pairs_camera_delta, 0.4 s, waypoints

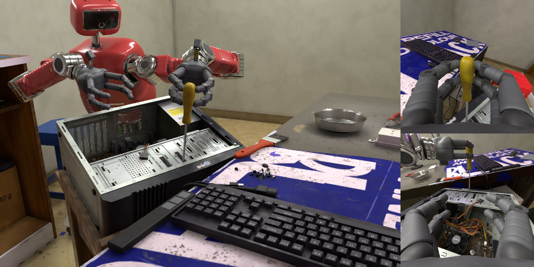R -236 -108 1040, 76 47 -44, -63 39 -68, 70, tips 18 -43 146, 18 43 147, -18 43 147, -18 -43 147. L -26 -89 842, -9 55 -83, -99 -12 3, 20, tips 18 17 145, 18 -18 145, -18 -17 146, -18 17 146. Camera 1104, -2 -94 -33

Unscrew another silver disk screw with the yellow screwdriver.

R: position x=+0 y=+1 z=+0 rotation rx=+0.2 ry=-0.1 rz=+0.1 grip=+1 thumb thumb_x=+0 thumb_y=-1 thumb_z=+1 index index_x=+0 index_y=+0 index_z=+0 middle middle_x=+0 middle_y=+0 middle_z=+0 ring ring_x=+0 ring_y=+0 ring_z=+0 | L: position x=+1 y=+0 z=+0 rotation rx=-0.9 ry=+9.1 rz=+6.5 grip=-15 thumb thumb_x=+0 thumb_y=-26 thumb_z=-13 index index_x=+1 index_y=+37 index_z=-21 middle middle_x=+1 middle_y=+38 middle_z=-22 ring ring_x=+1 ring_y=-37 ring_z=-21
